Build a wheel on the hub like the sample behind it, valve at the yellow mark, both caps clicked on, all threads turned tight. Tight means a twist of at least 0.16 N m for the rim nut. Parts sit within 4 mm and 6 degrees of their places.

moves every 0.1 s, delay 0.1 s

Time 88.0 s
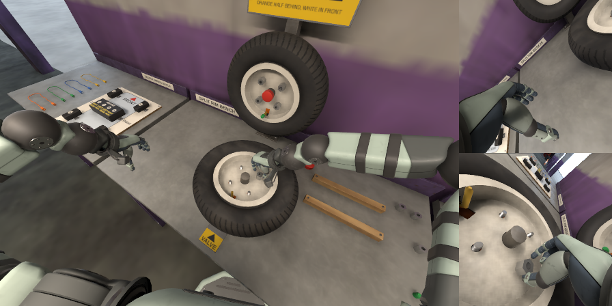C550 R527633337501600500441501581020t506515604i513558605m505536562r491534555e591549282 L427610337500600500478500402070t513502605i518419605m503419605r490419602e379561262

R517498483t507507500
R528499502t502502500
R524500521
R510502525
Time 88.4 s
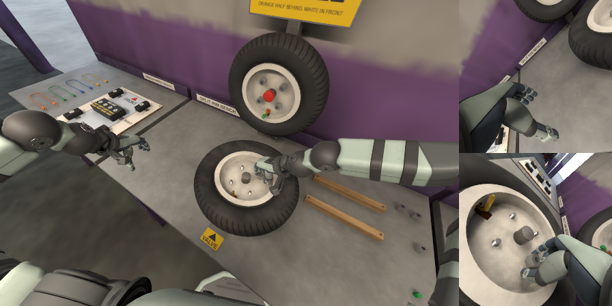C550 R532633334500600500441500580018t513520604i513565606m505536562r491534555e597549280 L427610338500600500478500402070t513502605i518419605m503419605r490419602e380561263

R484501514i500495499
R472499495i500499500
R477498476
R494498471e507499495
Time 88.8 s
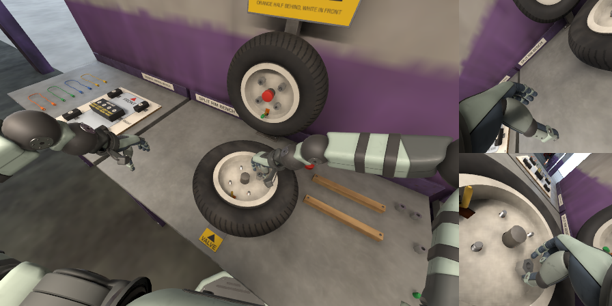C550 R526633335500600500441500581021t508515605i513559605m505536562r491534555e590548282 L427610337500600500478500402070t513502605i518419605m503419605r490419602e379561262

R517499483t506507500e520503488
R528500503t501502500
R524500521
R510501526i499494499
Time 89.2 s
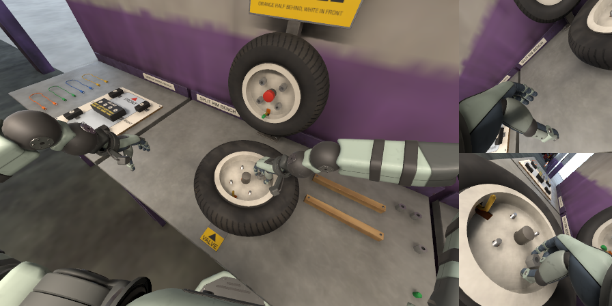C550 R532633334500600500440499580018t513520605i513565606m505536562r491534555e597549280 L427610338500600500478500402070t513502605i518419605m503419605r490419602e380561263

R485500514
R472499495
R477499476
R494498473
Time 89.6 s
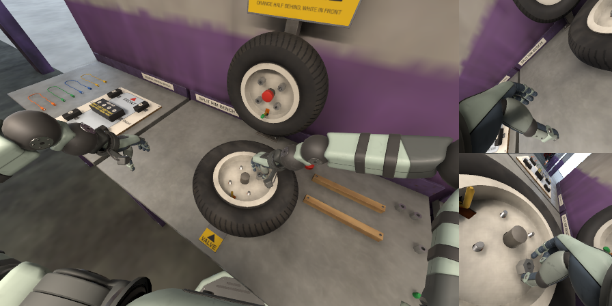C550 R527634337501600500441501581021t507514605i513558605m505536562r491534555e591549283 L427610337500600500478500402070t513502605i518419605m503419605r490419602e379561262

R517498483t505506499
R526500501t502502500e520506489
R517501515
R507502516
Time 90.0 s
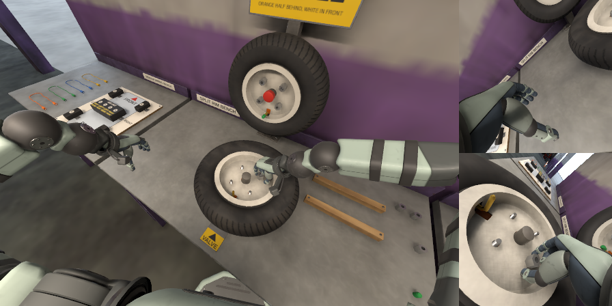C550 R532633334500600500441500581017t513520604i513563606m505536562r491534555e596550280 L427610338500600500478500402070t513502605i518419605m503419605r490419602e380561263

R497500504i500494499
R492499495i500499500
R495498494
hold
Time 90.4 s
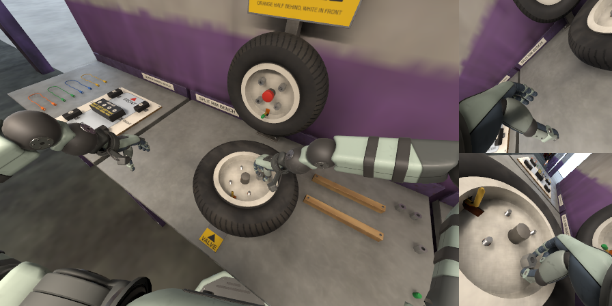C550 R530633335500600500441500581015t513520605i513559605m505536562r491534555e594549281 L427610337500600500478500402070t513502605i518419605m503419605r490419602e379561263

hold
hold
R501500499
hold
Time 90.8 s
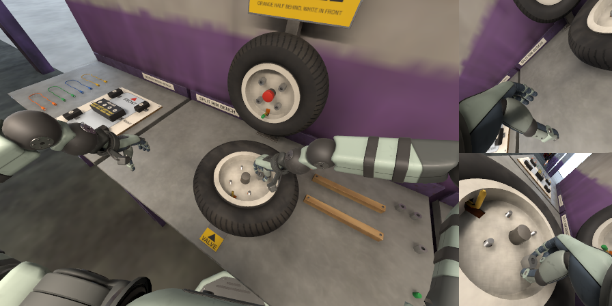C550 R530633335500600500441500581015t513520605i513559605m505536562r491534555e594549281 L427610337500600500478500402070t513502605i518419605m503419605r490419602e379561263

hold
hold
R501499499500513500500
R501499499500524500500
R500499499501519500500
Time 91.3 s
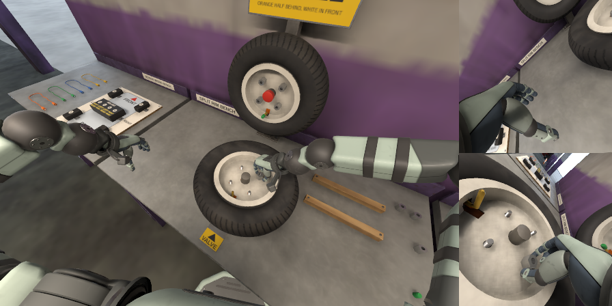C550 R530633335500600500451500587015t513520605i513559605m505536562r491534555e591548282 L427610337500600500478500402070t513502605i518419605m503419605r490419602e379561263

hold
hold
hold
hold
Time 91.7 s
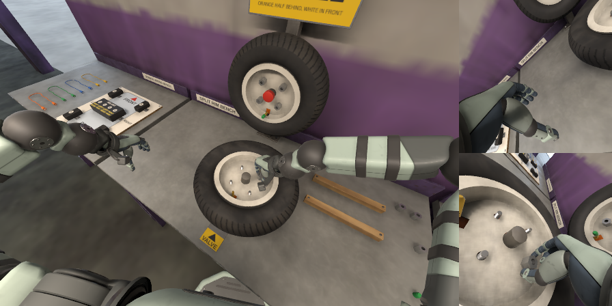C550 R530633335500600500461500592015t513520605i513559605m505536562r491534555e590547283 L427610337500600500478500402070t513502605i518419605m503419605r490419602e379561263

hold
R499501499500501500500t500504500i500496500
R498502500t499507500i500493500
R498502500500501500500t499505500i500490500
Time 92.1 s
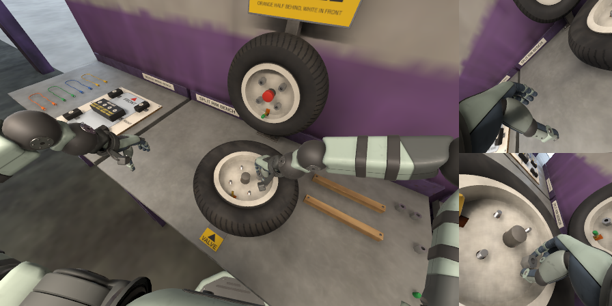C550 R529634335500600500462500592013t513522605i513557605m505536562r491534555e589548283 L427610337500600500478500402070t513502605i518419605m503419605r490419602e379561263

R500500500500503500500t499500500i500496500
R501500500500512500500t501515495i502488495m500500499r500500499
R501500499501521500500t503528489i504476489m500500497r500500497
R500499499501526500500t503526490i504480491
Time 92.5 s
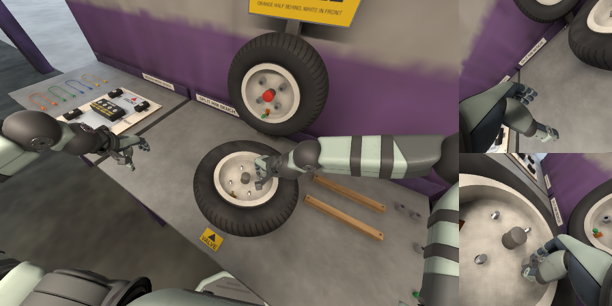C550 R529634335500600500469500595010t512522605i513553606m505536562r491534555e587547285 L427610337500600500478500402070t513502605i518419605m503419605r490419602e379561263

R500499499501528500500t503520493i502484494m500500497e470498512
R499499499501527501500t505523491i500480491m500500497r500500498
R499499499501525501500t507526489i500477489r500500498
R500498500500523500500t510529487i502474487m500500497r500500498
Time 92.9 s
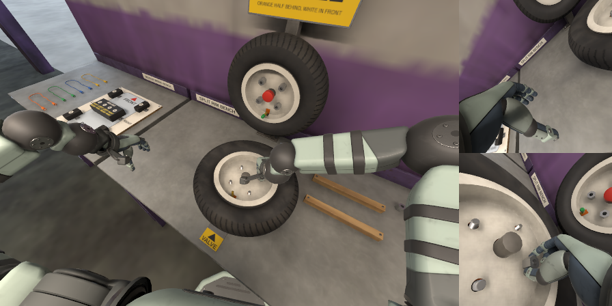C550 R529635335500600500511500599007t508525604i517552605m505536558r491534552e573545290 L427610337500600500478500402070t513502605i518419605m503419605r490419602e379561263

R500498500500521500500t511532484i501471484r500500498
R500498499500520500500t513535482i504469482m500500497r500501498e472498504
R500498499501519500500t513536481i506470483r500501498e470494501
R500498499501519500500m500500498r500501498e469493499
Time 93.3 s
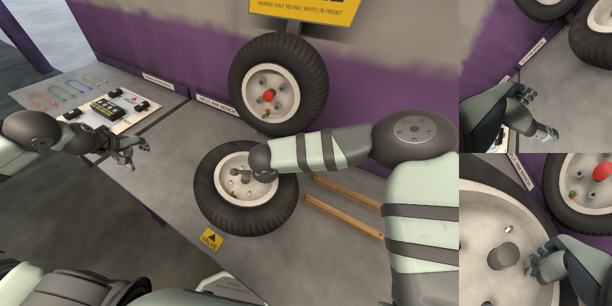C550 R529635335500600500537500593007t508525604i514552605m505537555r491534549e564545291 L427610337500600500478500402070t513502605i518419605m503419605r490419602e379561263

R500498499500519500500m500501498e469494498
R501498499500519500500e471495498
R501498498500520500500e472497498
R501498498501520500500e473499497
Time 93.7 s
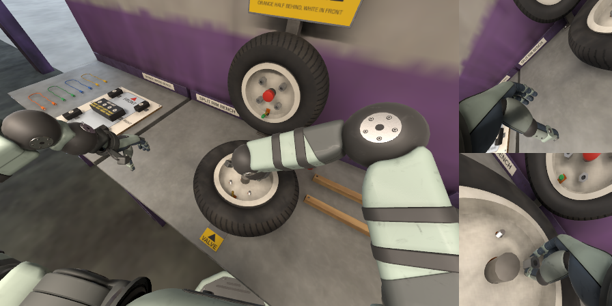C550 R529635335500600500563500577007t508526604i513552605m505537553r491535547e549542290 L427610337500600500478500402070t513502605i518419605m503419605r490419602e379561263

R500498498501519500500t515535481r500501499e475500497
R501498498500514500500
R501498498500510500500t518535480e487501498
R501498497500507500500
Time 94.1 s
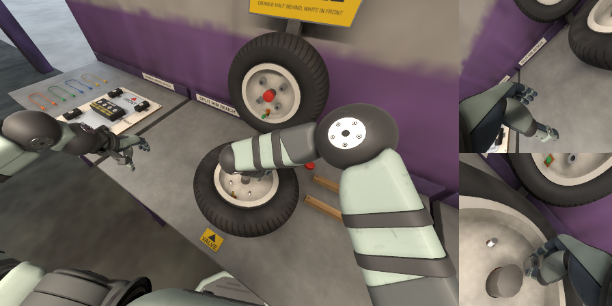C550 R529635335500600500579500561006t506526603i514552605m505538553r491536547e542542289 L427610337500600500478500402070t513502605i518419605m503419605r490419602e380561262

R500498498500507500500
R500498498500507500500e490502499
R500498498500507500500
R501499499500498500500t518535480e502502501
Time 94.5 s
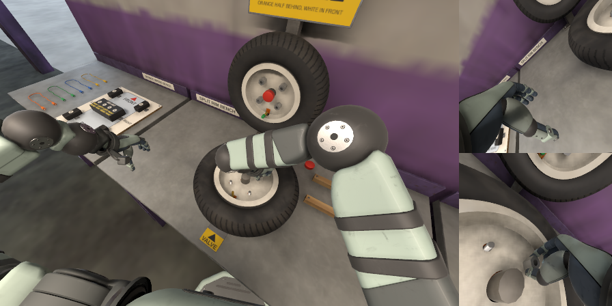C550 R529634335500600500585500553006t507526603i514552605m505538553r491536547e538542289 L427610337500600500478500402070t513502605i518419605m503419605r490419602e379561262

hold
R501499498
hold
Rt518536480i506470484
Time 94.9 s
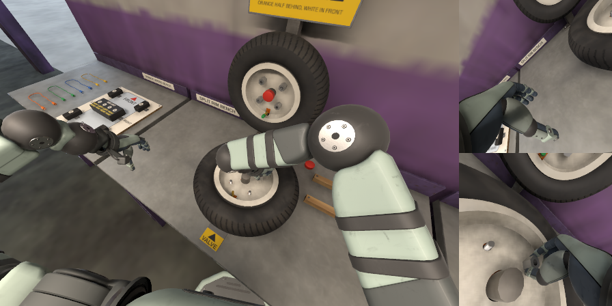C550 R529634335500600500583500556007t508526604i514552605m505538553r491536547e540542289 L427609337500600500478500402070t513502605i518419605m503419605r490419602e379561263

Rt513523491i503480492
R500498499t502504499i500496499
R500497499t499499500i499500500
Ri497500500
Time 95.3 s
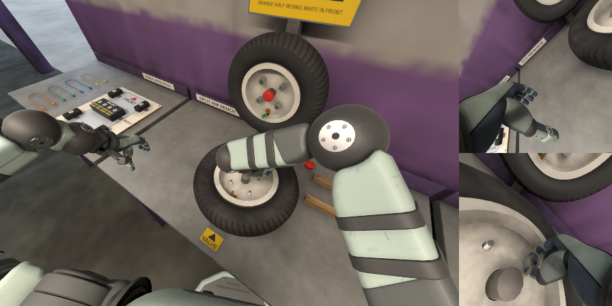C550 R529634335500600500583500556008t509525604i516554606m505538553r491536547e540542289 L427610337500600500478500402070t513502605i518419605m503419605r490419602e379561263

R501493499t500499500i499500500
R501481498e498487493
R504469498t501497499i500503499e499476486
R511461497t503491500i499508499m500499504r500499503e506471483
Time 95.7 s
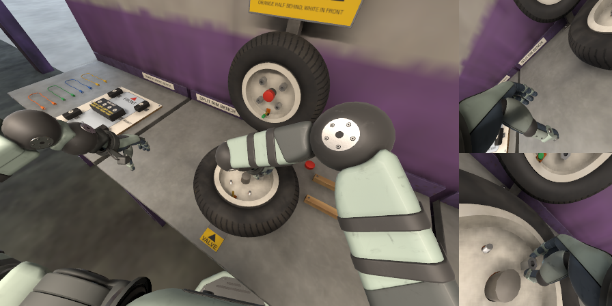C550 R529631335500600500583500555011t508523604i514555606m505538553r491536547e540539287 L427610337500600500478500402070t513502605i518419605m503419605r490419602e380561262

R526464495t503489501i499512500m500500505r500499504
R546477492500499500500t503492501m500500506r500500505
R562491489500498500500t502496500i499504500m500500505r500499505
R570499488m500500504r500499504
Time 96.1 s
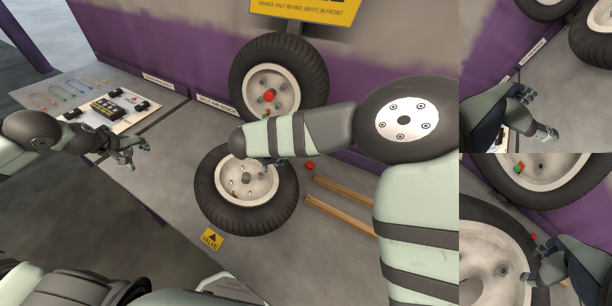C550 R543617333500600500583500556026t511513604i513566605m505537558r491536551e555526280 L427610337500600500478500402070t513502605i518419605m503419605r490419602e380561263

R570502487500498500500t501500500m500500503r500499503
R569504487m500500502r500499502
R568507487500498500500e555504484
R567510488e555509482
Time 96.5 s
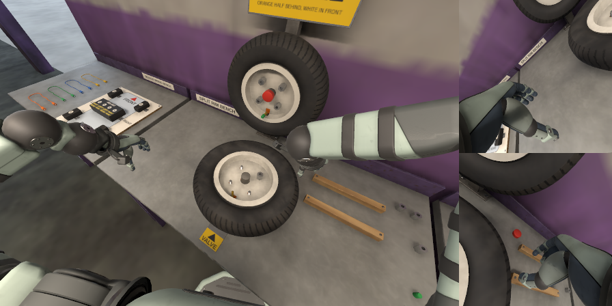C550 R571619328500600501581500559026t512513604i513566605m505537562r491534555e577525273 L427610337500600500478500402070t513502605i518419605m503419605r490419602e379561263

R568513487499498500500e552512479
R569514487e549514475
R568514488500499499500e546517473
R567515487500498499500
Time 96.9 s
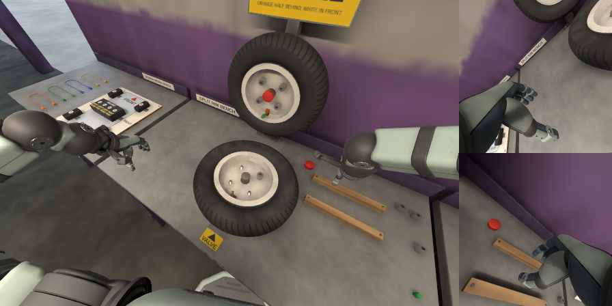C550 R595624324499600500580501560026t512513604i513566605m505537562r491534555e594528266 L427610337500600500478500402070t513502605i518419605m503419605r490419602e379561263

R567515487
R567515487500498500500
R567515487
R567515488500498500500
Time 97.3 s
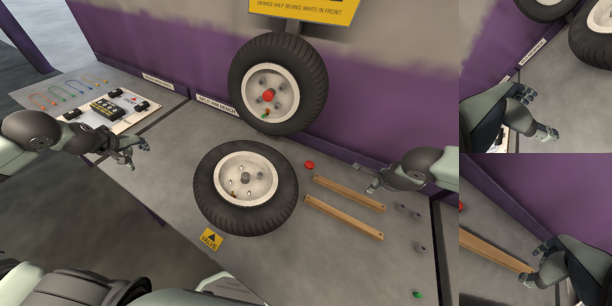C550 R623630319500600500578501562026t512513604i513566605m505537562r491534555e610537253 L427610337500600500478500402070t513502605i518419605m503419605r490419602e379561263

R565515488
R560514489500498499500
R551512490e512521491
R537508492e508516495
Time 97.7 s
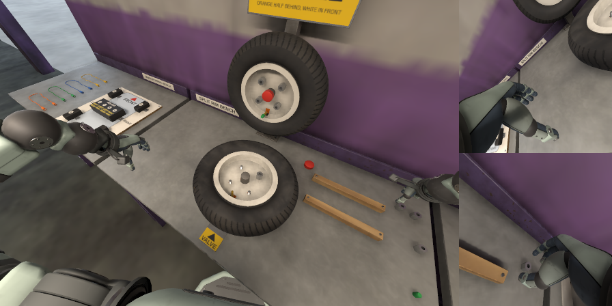C550 R650637315500600500577501564026t512513604i513566605m505537562r491534555e618546245 L427610338500600500478500402070t513502605i518419605m503419605r490419602e379561263

R523505495501499500500
R510501497
hold
hold
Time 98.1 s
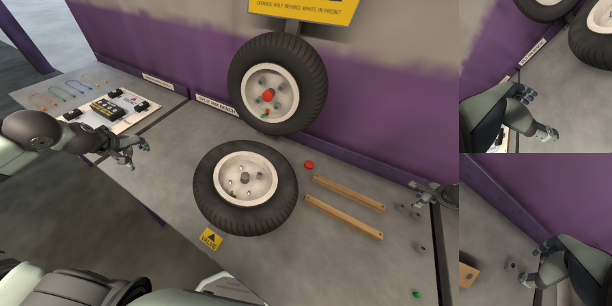C550 R661640312500600500576500565026t512513604i513566605m505537562r491534555e621551242 L427610337500600500478500402070t513502605i518419605m503419605r490419602e379561263

hold
hold
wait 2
R499499500
R498499500
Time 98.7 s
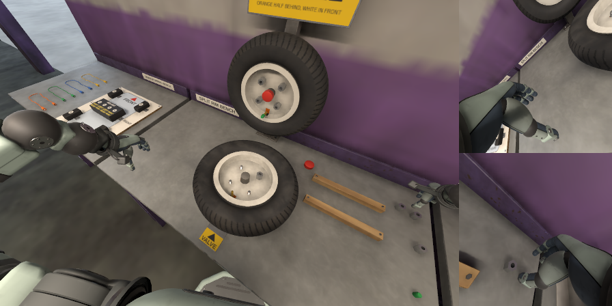C550 R661640312500600500576500565026t512513604i513566605m505537562r491534555e621551243 L427610338500600500478500402070t513502605i518419605m503419605r490419602e379561263

hold
hold
hold
R498509501500498500500
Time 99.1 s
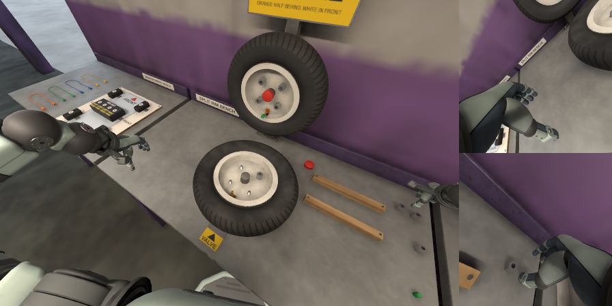C550 R661640313500600500576500565026t512513604i513566605m505537562r491534555e621551243 L427610337500600500478500402070t513502605i518419605m503419605r490419602e379561263

R496519503500495500500
R495528503500494500500
R496530502500495500500
R497526501
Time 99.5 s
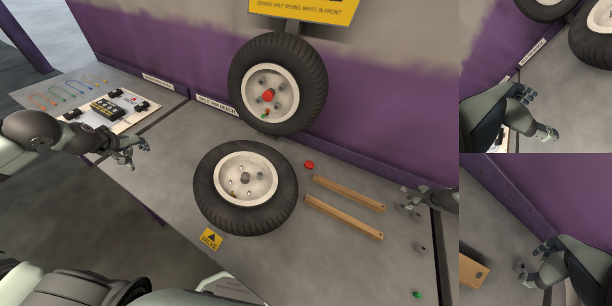C550 R659648314500600500572500570026t512513604i513566605m505537562r491534555e621554245 L427610338500600500478500402070t513502605i518419605m503419605r490419602e379561263

R498519500
R499510499
hold
hold
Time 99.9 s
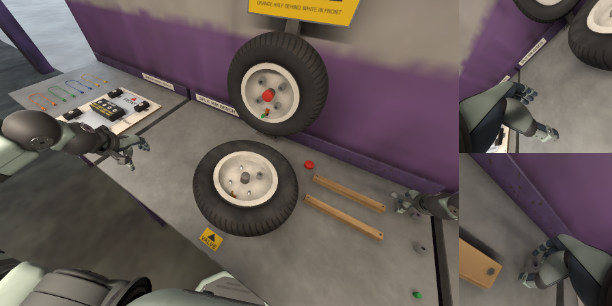C550 R659655314500600500571500571026t512513604i513566605m505537562r491534555e621559249 L427610337500600500478500402070t513502605i518419605m503419605r490419602e379561263

R499499499
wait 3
Rt500503500i500497500
Rt500507500i500493500
Rt500510500i500490500
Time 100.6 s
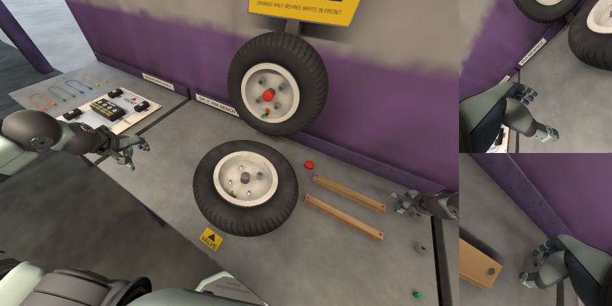C550 R659655314500600500571500571022t512515604i513563605m505537562r491534555e622559249 L427610337500600500478500402070t513502605i518419605m503419605r490419602e379561263

Rt500511500i500489500
Rt500502500i500498500
Rt501510497i501489497m500500499r500500499
Rt502518493i503481493m500500497r500500497
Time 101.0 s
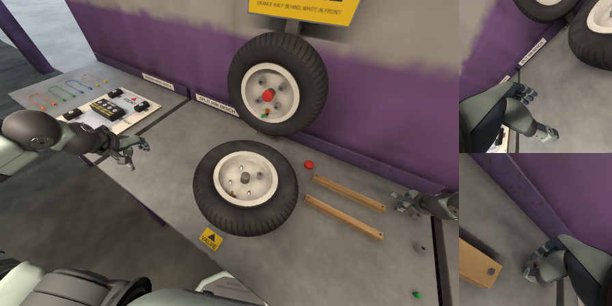C550 R659655314500600500571500571011t512523605i513556605m505537562r491534555e622559249 L427610337500600500478500402070t513502605i518419605m503419605r490419602e379561263

Rt501515496i502485496
Rt501505499i501496499m500500497
Rt500504499i500497499m500500497r500500498
R500493499t499492503i498508503m500500503r500500503
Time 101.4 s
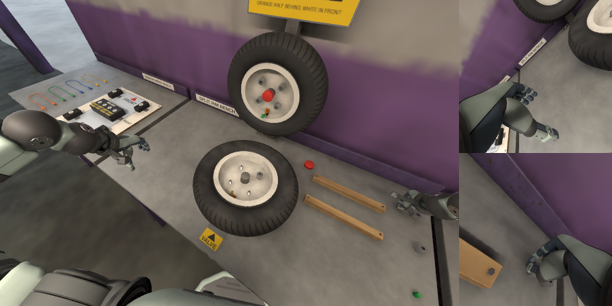C550 R659655314500600500571500571000t513534602i514544602m505537558r491534552e622559249 L427610337500600500478500402070t513502605i518419605m503419605r490419602e379561263

R500491499t500494502i499507502
Rt501505499i501496499m500500502r500500502
Rt500498501i500502501m500500502r500500501
R499500499t500506499i500496499m500499500r500500499
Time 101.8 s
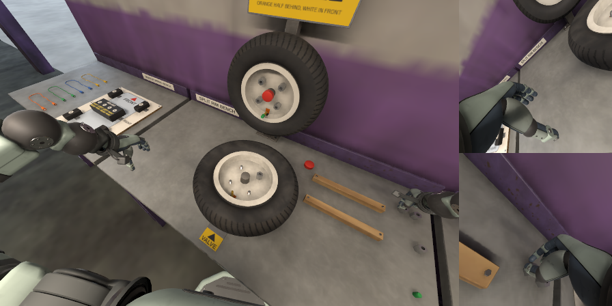C550 R659653314500600500571500571000t514533603i514546603m505537561r491534555e622557248 L427610337500600500478500402070t513502605i518419605m503419605r490419602e379561263

R500499499t499494502i499506502m500500501r501500500
Rt499496501i499504501r500500501
hold
hold
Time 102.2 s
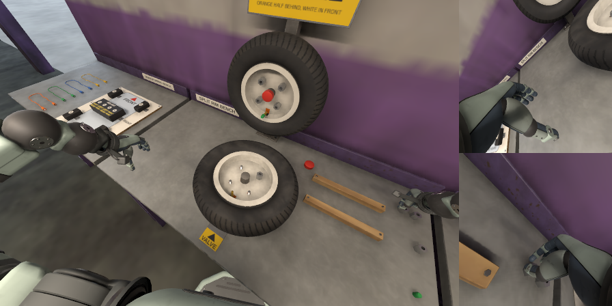C550 R659653314500600500571500571002t512529604i513550605m505537562r492534555e622557248 L427610337500600500478500402070t513502605i518419605m503419605r490419602e379561263

hold
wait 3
R500486498t500496500i499503500
R501473497t500493500i499507500
R503468496t500490500i499510500
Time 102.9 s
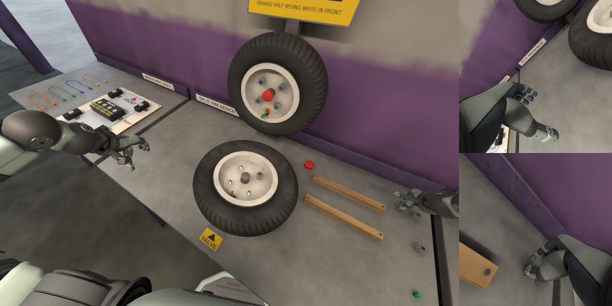C550 R659652314500600500571500571004t512527604i513551605m505537562r491534556e621556247 L427610337500600500478500402070t513502605i518419605m503419605r490419602e379561263

R504474494t501489500i500511500
R502484495t500491500i500509500
R501494498t500494500
hold
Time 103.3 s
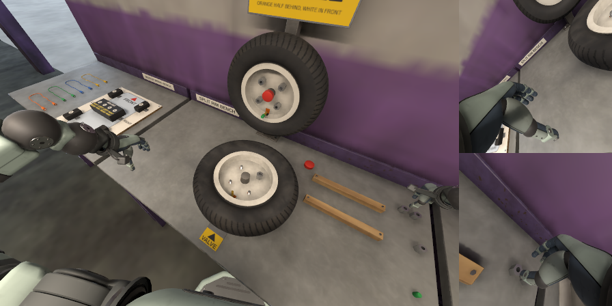C550 R661641313500600500571500571023t512515604i512564605m505537562r491534556e621551243 L427610338500600500478500402070t513502605i518419605m503419605r490419602e379561263

hold
hold
hold
R500502498500493500500
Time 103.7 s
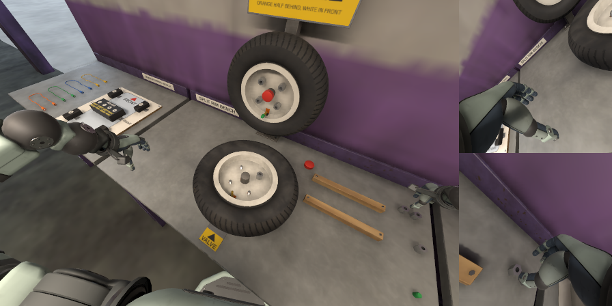C550 R661641313500600500571500571026t512513604i512566605m505537562r491534556e621551242 L427610337500600500478500402070t513502605i518419605m503419605r490419602e379561263

R500506498500486500500
R501510497500479500500
R501513497500476500500
R501518497500475500500
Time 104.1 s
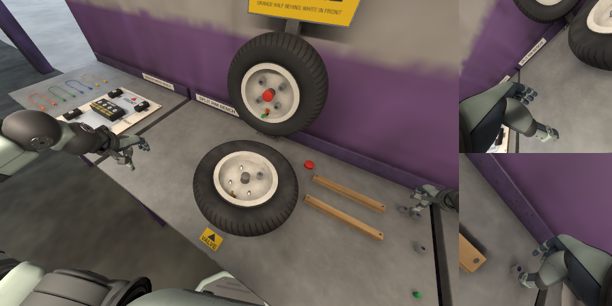C550 R661645312500600500549500587026t512513604i512566605m505537562r491534556e623554240 L427610338500600500478500402070t513502605i518419605m503419605r490419602e379561263

R500522498500478500500
R500523499500486500500
R499521499
R499512499
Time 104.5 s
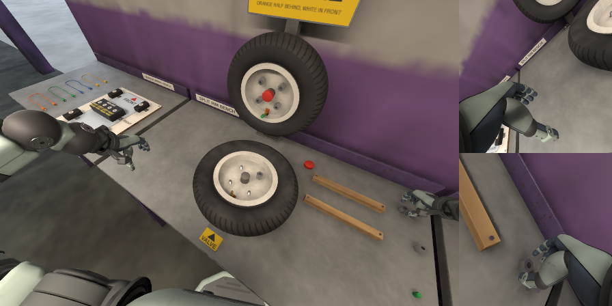C550 R661655312500600500530500596026t512513604i512566605m505537562r491534556e624561243 L427610338500600500478500402070t513502605i518419605m503419605r490419602e379561263

hold
R499499499
hold
hold
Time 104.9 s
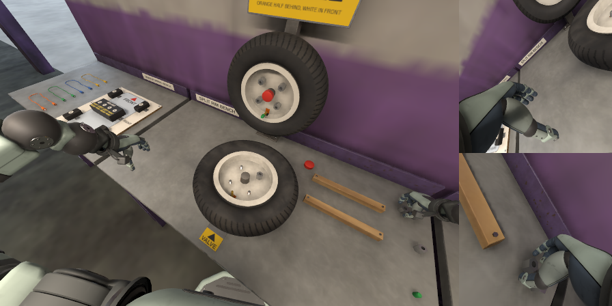C550 R661656312500600500530500595026t512513604i512566605m505537562r491534556e624562243 L427610338500600500478500402070t513502605i518419605m503419605r490419602e379561263

hold
R500499498t500504500i500497500
R500499496t500508500i500493500
Rt500510500i500490500
Rt500511500i500489500
Rt501502500i501498500
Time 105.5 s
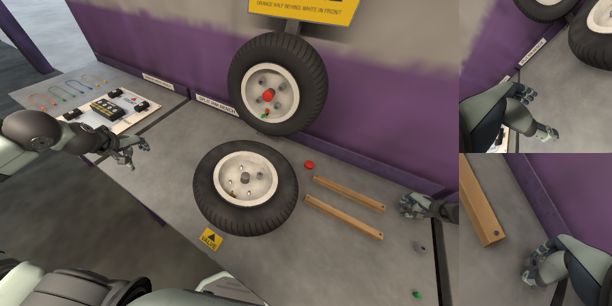C550 R661656311500600500530500595014t512521604i512558605m505537562r491534556e624562243 L427610338500600500478500402070t513502605i518419605m503419605r490419602e379561263

R499497500t501510497i502490497m500500498r500500498
R499486499t502519493i503481493m500500497
R496474499500499500500t503525490i504476490r500500497
R479467501500496500500t502523491m500500497e498478485
